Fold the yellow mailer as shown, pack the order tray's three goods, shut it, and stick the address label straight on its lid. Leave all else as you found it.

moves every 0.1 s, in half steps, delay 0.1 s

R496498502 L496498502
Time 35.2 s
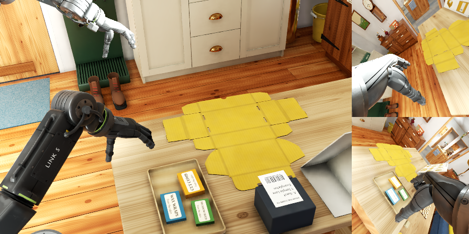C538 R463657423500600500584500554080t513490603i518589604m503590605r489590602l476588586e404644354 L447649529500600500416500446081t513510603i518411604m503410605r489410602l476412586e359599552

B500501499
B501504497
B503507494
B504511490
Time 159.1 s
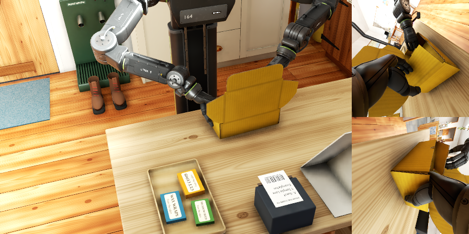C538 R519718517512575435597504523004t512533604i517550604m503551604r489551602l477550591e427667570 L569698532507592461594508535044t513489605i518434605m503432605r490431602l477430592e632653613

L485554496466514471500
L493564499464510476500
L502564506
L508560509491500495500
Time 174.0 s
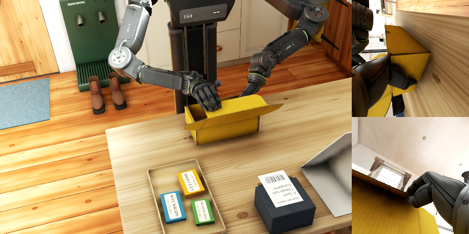C538 R521679490540532414491408462000t511532603i517542603m503546605r488549605l475548593e440685574 L552718523522575437596496528004t513469605i517454603m504453605r489453602l476454592e619669604

R491448525535486507500
R489444535536484508500
R489448540534484507500t506524489l501496499
R492464532524490505500m500495498
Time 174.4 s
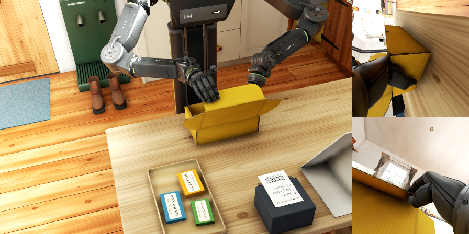C538 R520671494544549425499416445000t512532603i516541603m503544604r488546604l476547593e431676572 L552718523521575437596496528004t513469605i517454603m504453605r489453602l476454592e619669604

R494482518514494503500r502493497l500496499 Ll502501499
hold
R501498502i500492497
Rl500496499
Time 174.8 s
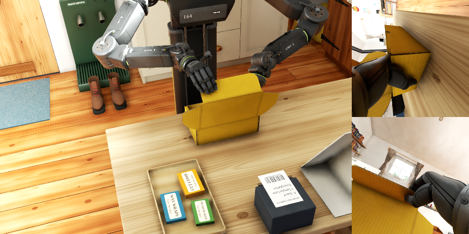C538 R519668498546556431504421439000t512532603i516542604m503544605r489545604l475546593e428672571 L552718523522575437596496528004t513469605i517454603m504453605r489453602l477453592e619669604

hold
R500500500501502497500t503512495i500496498m501498499r500497499l500498500 Lt502479491i500507497m500506497r501503499l500501500
Rt500501500i500500499m500501500r500501500l501500500 Lt500501500i500501500m500501500r500501500l500500501
Rt500499500i500501500l500501500 Li500499500m500499500r500499500l500499500
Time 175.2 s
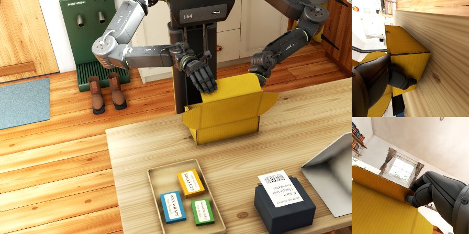C538 R519668498546556431504421438000t512532603i516542604m503544605r488545604l475547593e428672571 L552718523521575437596496528004t513470605i517453603m504453605r489453602l477453592e619669604

Rt500499500i500502500m499502500r500502500l501501499 Lt500501500i500498500m500498500r500498500l500498500
Rt500499500i500502500m500502500r500502500l500502499 Lt500501500i500497500m500497500r500497500l500497499
Rt500498500i500503500m500503500r500503500l500503500 Lt500501499i500497500m500497500r500497500l500496500
Rt501491500i500510501m500510500r501510499l500512499 Lt500509499i500490501m500492500r500491500l500489500
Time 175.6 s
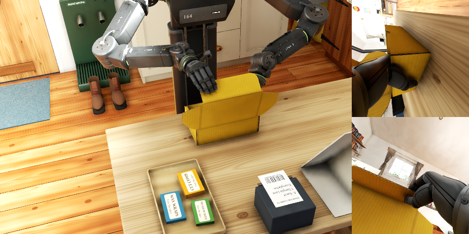C538 R519668498546556431503421438003t512530604i516545604m502547605r489548604l476549592e428673571 L551718523521575438596496528010t512473605i517451603m504450605r489451602l477451591e619669604

Rt501486500i501516501m500514500r501514499l500512500 Lt500511499i500488501m500490500r500489500l500489500
Rt501483501i501519501m501515500r501515499l500515500 Lt500508500i500491501l500491500
Rt500482501i501519501m501517501r500516499l500518499 Lt500503500l500495500
Rt500485500i501516500m501516500r500513500l500515498 Li501500501
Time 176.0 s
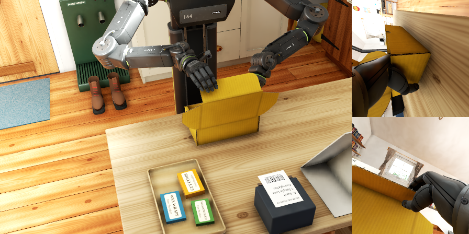C538 R519668498546556431503421438036t513514604i517563605m503562605r490563603l476565593e429673571 L551718523521575438596496528030t512482604i517439605m504441605r489440602l477439592e619669604

Rt500491500r500511499l501509498
Lm499499500
Rm500502500
R490486517503498501500r500501500
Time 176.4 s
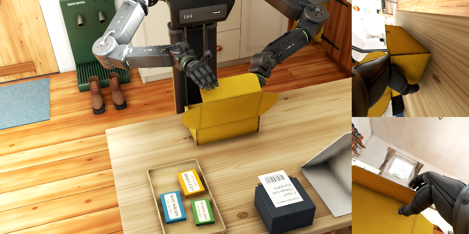C538 R519668498546556431503421438061t513502605i518576605m504576605r489576602l477578591e429673571 L551718523521575438596496528031t512483604i518439605m504440605r489439602l477438592e619669604

R471462545509494505500e452460510
R442452557514488513500e418428522 L501488508497496503500
R413462550522480521500 L500446522504490514500
R389478535527474528500 L500410535509484522500
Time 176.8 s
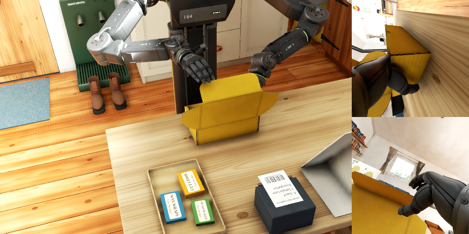C538 R514664503546560434506424435061t513502605i518576605m504576605r489577602l477578591e422667573 L552718523521576438596497529031t512483604i518440605m503439605r489439602l477438592e619669604

R376488525528472529500 L500390541514480527500
R370496521528476529500 L505400541517476530500
R365508521527484528500 L509418537519472529500
R367522524526494526500 L513436531520470531500
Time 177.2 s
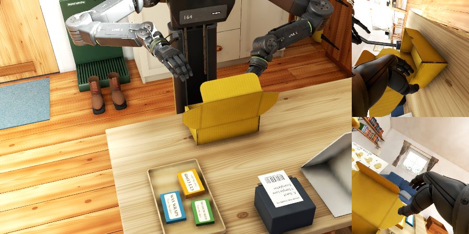C538 R492663509542578453531440426061t513502605i518576605m504576605r489577602l477578591e401648587 L552701530516583447591509541031t512483604i518440605m503439605r489439602l477438592e625663608

R369536530524504525500 L514446529521470528500
R373546535521510524500 L515452526521468528500
R377552537519514524500 L517454525521468528500
R377556537519516524500 L517456525521468528500e514482513
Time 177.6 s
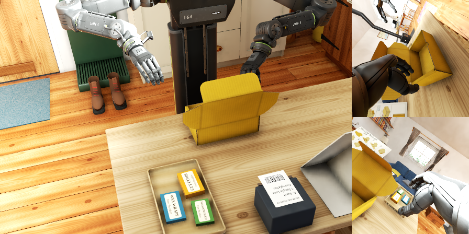C538 R470669513530588464536454419061t513502605i518576605m504576605r489577602l477578591e393643602 L554692535509591460579517559031t512483604i518440605m503439605r489439602l477438592e628661611

R376556536517518525500 L517458525523468527500
R376554536517518525500 L516464522518474523500
R377556537519518524500
R379556537519518524500 L506490508505492507500
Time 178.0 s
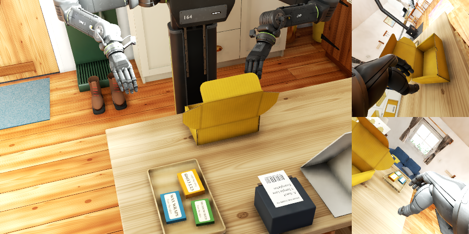C538 R448679519513595471533468411061t513502605i518576605m504576605r489577602l477578591e389641614 L556686539501596472565520573031t512483604i518440605m503439605r489439602l477438592e631659613

R378554535519516524500
R378554535520516526500
R378554535518516527500e492496538 L501500502
R400544530516514522500e495498530
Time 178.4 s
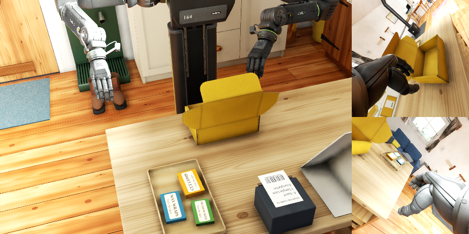C538 R427689525497598481528482406061t513502605i518576605m504576605r489577602l477578591e387638622 L557685539500596473563521575031t512483604i518440605m503439605r489439602l477438592e631659613

R437526520
hold
hold
hold
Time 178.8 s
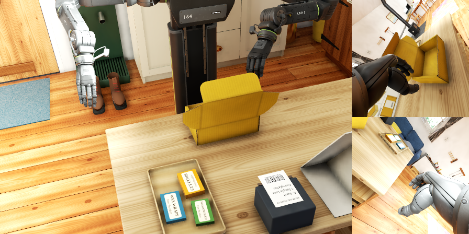C538 R416693528490599487524490404061t513502605i518576605m504576605r489577602l477578591e387638625 L557685539500596473563520575031t512483604i518440605m503439605r489439602l477438592e631658613

hold
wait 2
R502498504 L502496504
hold
hold
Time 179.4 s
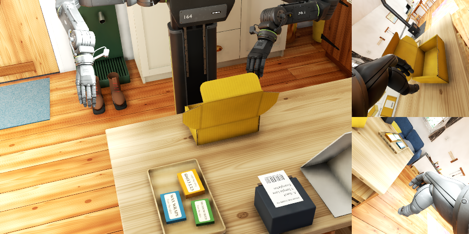C538 R416693529489599487524490404061t513502605i518576605m504576605r489577602l477578591e387638625 L557685540500596473563520575031t512483604i518440605m503439605r489439602l477438592e631658613

hold
hold
B500499501
B498496505
R501498502 B496491510
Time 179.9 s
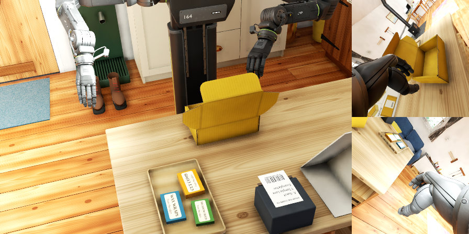C538 R416693528489599487525490404061t513502605i518576605m504576605r489577602l477578591e386638624 L557685540500596473563521575031t512483604i518440605m503439605r489439602l477438592e630658614

L500498504 B495485515
B493480521
B491476526
B490471531
